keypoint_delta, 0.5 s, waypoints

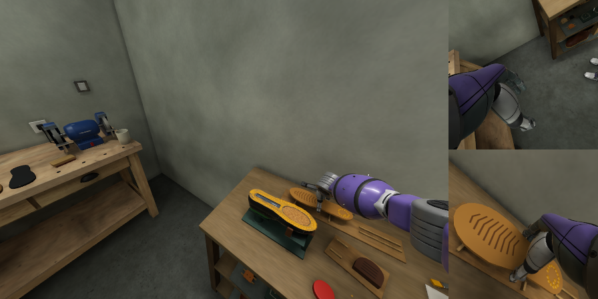R 456 588 475, 11 99 -8, 60 0 80, 72, tips 14 2 126, 23 91 128, 7 87 125, -10 43 55. L -580 328 163, -19 90 -38, -40 -43 -81, 60, tips 15 -9 124, 24 -84 125, 7 -84 125, -10 -40 66. Base. Camera 646, 0 52 85, 100 0 0

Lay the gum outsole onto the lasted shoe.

R488407489546500514460499519t502537498i499487501m499476494r500500500 L500500500t500500500i500500500m500500500r500500500 B500500500
